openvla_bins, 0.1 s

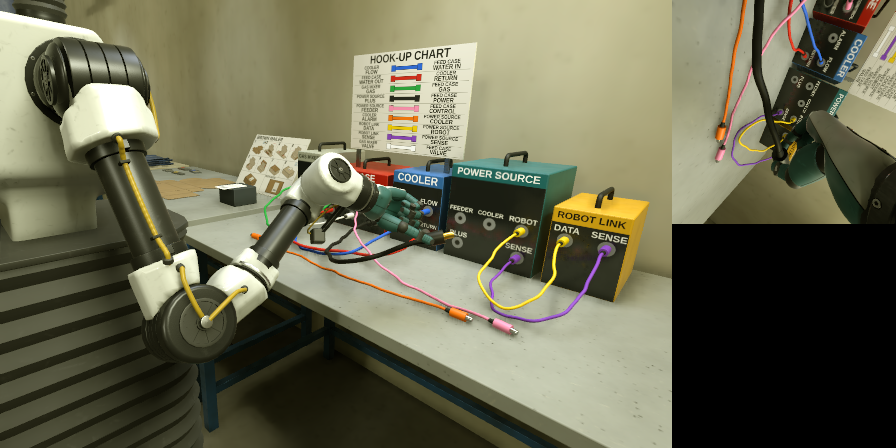R 170 26 716, 85 50 -16, 23 -8 97, 10, tips 16 30 124, 15 63 125, 7 45 62, -10 43 56, -22 42 51. Base. Camera 377, 3 -96 -28

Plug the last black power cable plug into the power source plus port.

128 128 128 128 128 128 0 128 128 128 128 128 128 128 128 128 128 128 128 128 128 128 128 128 128
